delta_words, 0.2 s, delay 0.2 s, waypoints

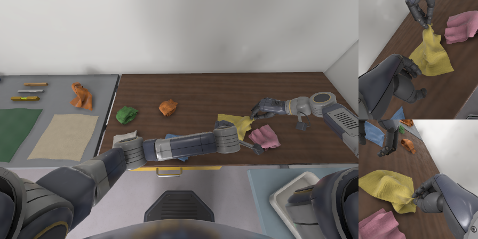R 359 581 382, -17 98 10, -84 -20 51, 0, tips 15 48 123, 23 58 127, 5 45 122, -13 47 122, -28 49 109. L 193 591 276, -1 100 0, -40 0 -92, 36, tips 15 -22 124, 21 -72 125, 4 -72 125, -12 -73 122, -28 -74 109. Base. Head 0 57. Camera 1469, 0 84 54, 100 0 0

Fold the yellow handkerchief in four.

R left 1 down 1 ccw 4t505533479i496474488m500496498r500500500l500500500 L right 36 down 13 away 10 ccw 7t500500500i500500500m500500500r500500500l500500500 B501501500
